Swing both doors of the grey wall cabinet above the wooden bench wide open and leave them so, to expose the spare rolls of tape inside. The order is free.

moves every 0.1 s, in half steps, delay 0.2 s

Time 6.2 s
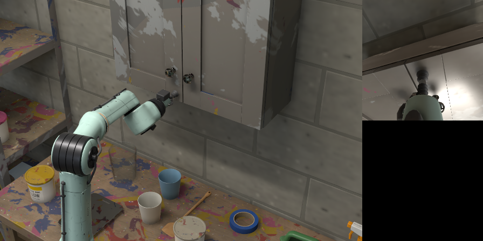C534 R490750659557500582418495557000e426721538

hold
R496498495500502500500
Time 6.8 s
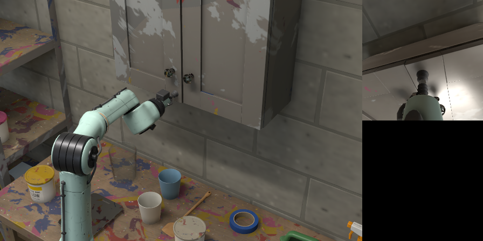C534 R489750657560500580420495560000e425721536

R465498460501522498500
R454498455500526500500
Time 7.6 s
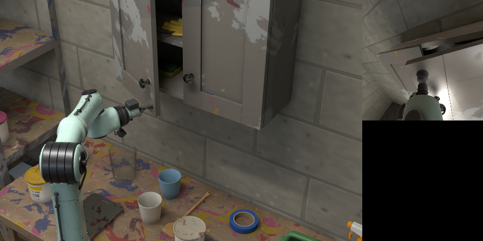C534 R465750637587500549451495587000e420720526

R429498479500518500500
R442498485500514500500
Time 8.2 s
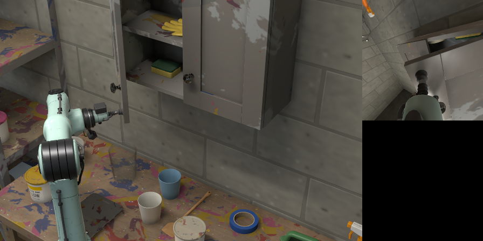C534 R445750631595500532468495595000e418720530

hold
hold
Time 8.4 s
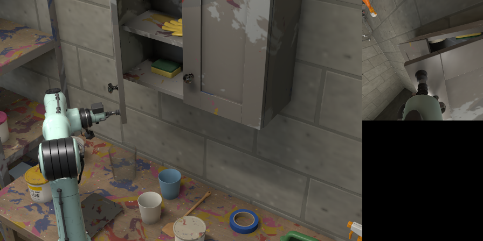C534 R444750631595499531469495595000e418720531

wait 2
R500498497502496501530
R497496493500494500500
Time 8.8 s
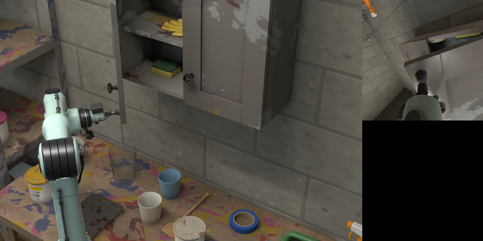C534 R444750631595499531469495595000e418720531

R497496488499490502500
R494494481499484502500
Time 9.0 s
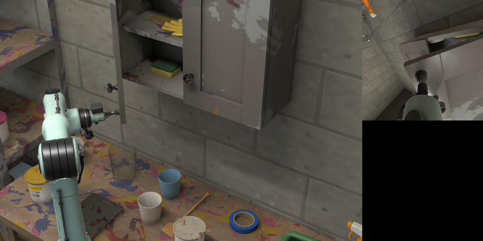C534 R444750631594499533467495594040e418720530

R488494479500478500500
R488494476500474500500
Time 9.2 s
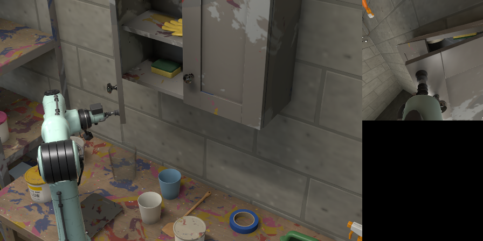C534 R443750629592500538462495592040e418720525

R489492475498470499500
R490492473498466499500e506506420
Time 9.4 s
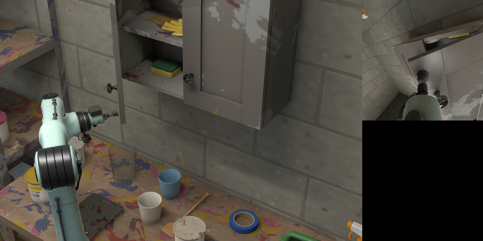C534 R442749627589500545455495589040e417720522

R491494474498464499500
R495496477498464499500
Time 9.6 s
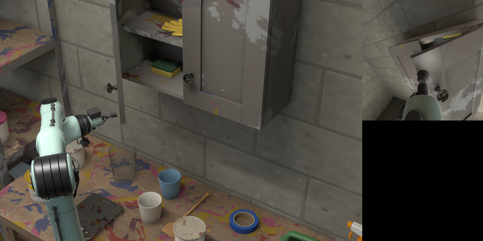C534 R441748624581500558442496581040e417720509

R499496477498464499500
R502496480498464499500
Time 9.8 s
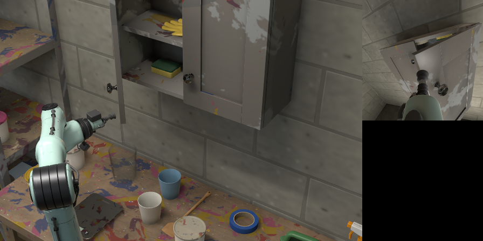C534 R440748622575500566434497575040e418721504

R506496482500464500500
R509496484499462502500
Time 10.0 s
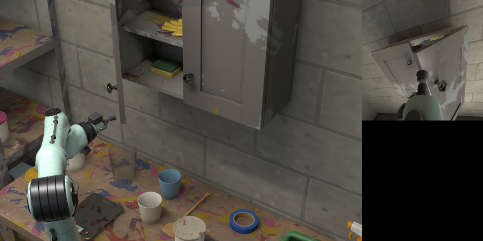C534 R441748619562500578422498562040e419723492

R513494485497462500500
R517492487497464500500
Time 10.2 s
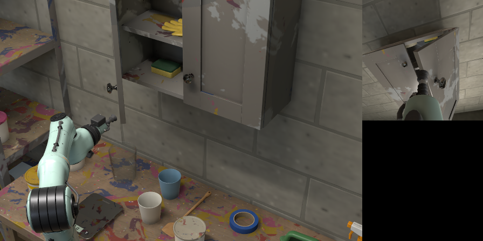C534 R442748618550500586414497550040e420725485

R520494490496464502500
R521494491496462502500
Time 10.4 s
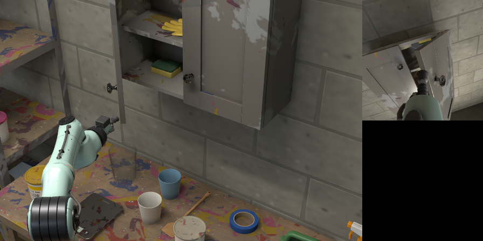C534 R443747617541501591409498541040e421726483

R523494495496462502500
R526494501496464502500
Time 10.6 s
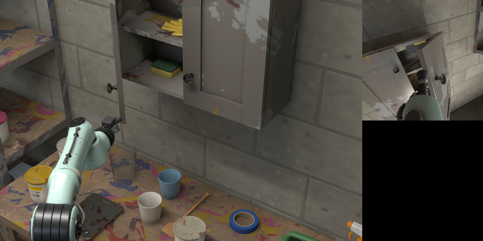C534 R447746615524503597403497524040e426729477

R529496508496464502500
R528498513496464502500
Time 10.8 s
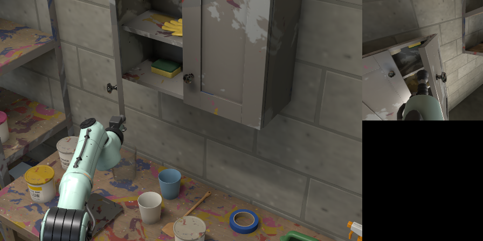C534 R450746616510505599401497510040e434730476

R526500521497464500500e592514522
R523504529497464500500e592514537
